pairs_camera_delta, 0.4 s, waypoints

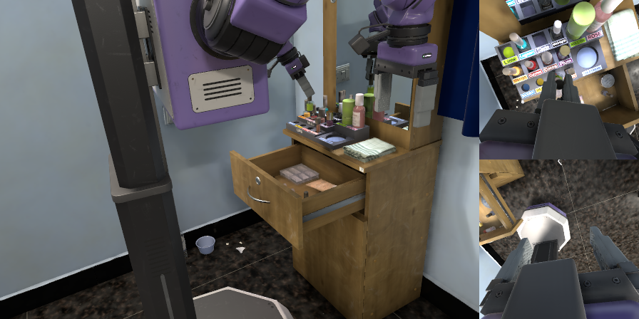R 297 -88 704, 9 90 42, 32 37 -87, 94. L 231 -226 1272, 55 77 33, -4 42 -91, 14. Base. Camera 1159, -9 -91 -41

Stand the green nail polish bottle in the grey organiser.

R: position x=+0 y=+0 z=+0 | L: position x=+38 y=-44 z=+87 rotation rx=-0.6 ry=-7.7 rz=-3.8 grip=-13 | base forward=+0 left=+0 turn_left=+0.0
